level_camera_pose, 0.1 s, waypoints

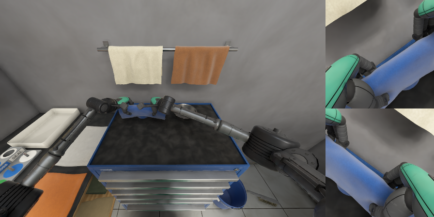R -58 405 501, -21 94 27, -18 -31 93, 16, tips 16 25 124, 20 59 125, 3 53 126, -12 49 122, -28 90 109. L -187 404 500, 21 94 27, -18 31 -93, 19, tips 15 -29 124, 21 -65 125, 4 -61 125, -13 -59 122, -28 -59 109. Base. Head 0 36. Camera 581, 0 61 79, 100 0 0
R486601375479594527482469593016t500500500i500500500m500500500r500500500l500500500 L453601375521594527482531407019t500500500i500500500m500500500r500500500l500500500 B500500500 E500500

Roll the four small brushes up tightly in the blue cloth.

R486601372479594528481468593001t500512497i500494498m501494497r500500499 L453601372521594528482532407004t502491497i500505499m500503499r500501499 B499500500 E499500
